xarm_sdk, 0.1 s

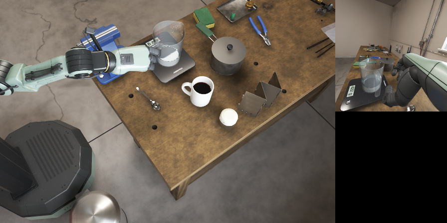R 594 -280 163, 50 27 -82, 76 -59 28, 21, tips 22 26 129, 23 81 130, 8 52 90, -13 48 80. Camera 273 -841 1008, 28 36 -89, 82 -58 2
arm.set_servo_cartesian([594.1, -280.3, 163.4, 161.4, -29.8, 61.9])
arm.set_gripper_position(157)
arm.move_thumb(22.1, 26.2, 129.2)
arm.move_index(23.0, 81.2, 130.4)
arm.move_middle(7.7, 52.1, 89.6)
arm.move_ring(-13.4, 48.4, 80.2)

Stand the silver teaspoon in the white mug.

arm.set_servo_cartesian([588.1, -283.6, 160.2, 163.0, -22.6, 67.2])
arm.set_gripper_position(130)
arm.move_thumb(22.1, 27.2, 130.2)
arm.move_index(24.0, 75.2, 128.4)
arm.move_middle(7.7, 52.1, 87.6)
arm.move_ring(-13.4, 48.4, 78.2)
